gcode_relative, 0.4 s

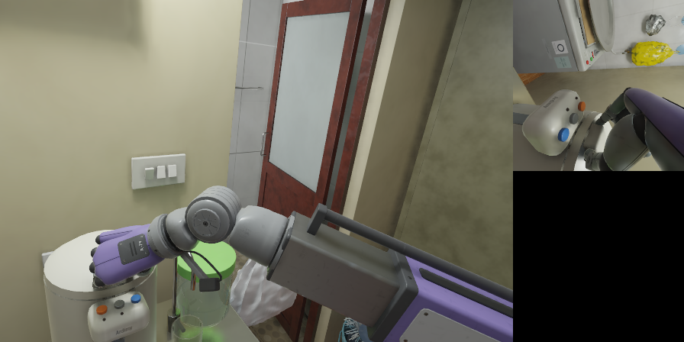R 603 516 278, 67 0 -74, 0 100 0, 16, tips 12 21 121, 14 72 123, 7 33 70, -8 29 64, -17 31 56. Camera 127 605 649, 75 -57 -33, -56 -82 11

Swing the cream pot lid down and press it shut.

G91 G1 X-2.3 Y-0.1 Z19.0 A0.0 B0.0 C0.0 S19.0
M100 (thumb) -0.2 -3.5 0.1
M100 (index) 0.0 2.2 0.1
M100 (ring) -2.0 0.0 0.0
M100 (little) -0.1 -0.2 -0.8
